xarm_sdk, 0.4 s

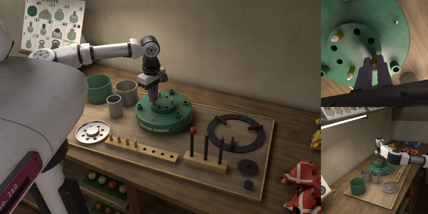R 737 -163 127, -1 1 -100, -87 50 1, 10. Base. Camera -163 -446 779, 77 22 -60, 23 -97 -5
arm.set_servo_cartesian([736.9, -163.4, 127.2, 179.4, 0.1, -120.1])
arm.set_gripper_position(80)
base.move(0.0, 0.0, 0.0)

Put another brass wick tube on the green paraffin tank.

arm.set_servo_cartesian([736.9, -163.5, 109.9, 179.3, 0.1, -120.1])
arm.set_gripper_position(3)
base.move(-0.1, 0.1, 0.0)
